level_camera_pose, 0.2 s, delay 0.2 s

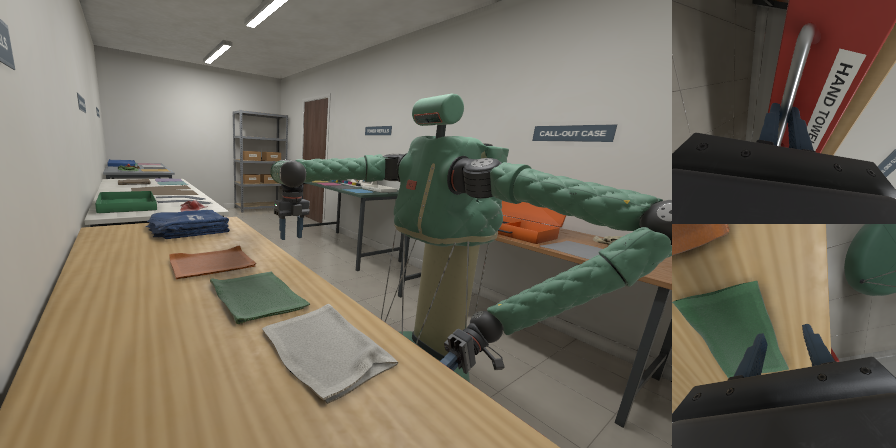R -137 300 1036, 0 100 0, 84 1 55, 50. L 305 565 710, -77 40 -50, -33 -92 -22, 14. Base. Camera 1264, 1 24 97, 100 -6 0
R466575509500600500584501555050 L576641428423540450467408478014 B500500500

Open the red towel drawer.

L579642429424541450466409477000
